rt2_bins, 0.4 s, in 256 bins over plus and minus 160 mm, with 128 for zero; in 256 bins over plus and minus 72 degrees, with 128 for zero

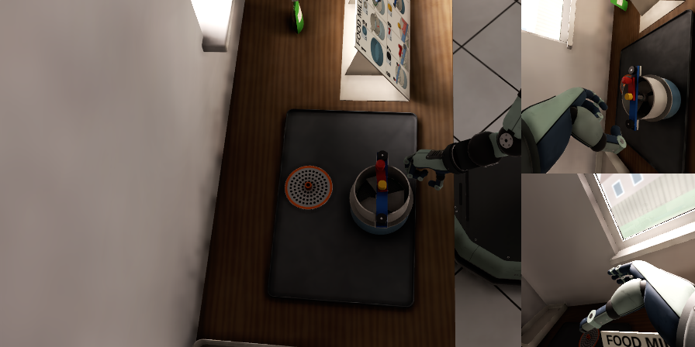R 554 -108 1154, 13 97 -20, 99 -12 8, 81, tips 13 -10 103, 18 89 104, 3 90 105, -11 90 102. L 390 312 1034, 20 34 -92, -87 49 -1, 21, tips 14 -16 90, 14 -63 91, 5 -36 62, -8 -34 55. Base. Camera 494 952 2463, 16 -40 -90, -99 -11 -13

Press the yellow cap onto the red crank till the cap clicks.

1 128 128 128 128 128 128 0 128 128 128 128 128 128 128 128 128 128 128 128 128 128 128 128 128 128 187 128 128 128 128 128 128 128 128 128 128 128 128 128 128 128
